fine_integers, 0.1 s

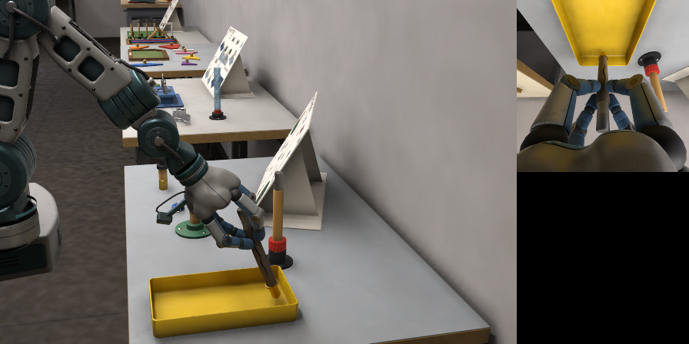R 494 -254 156, 61 -12 -79, 69 58 44, 18, tips 0 -18 157, 19 0 156, 0 18 157, -18 0 157. Base. Camera 107 -1155 642, 38 86 -35, 91 -40 1
49430,-25399,15614,11808,21967,2533,1762,0,-1838,15704,1867,0,15646,0,1824,15711,-1840,0,15693,0,0,0

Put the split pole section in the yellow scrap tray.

49194,-25375,14695,11841,22104,2385,290,0,-1638,15604,1667,0,15546,0,1524,15611,-1540,0,15593,-2,1,0
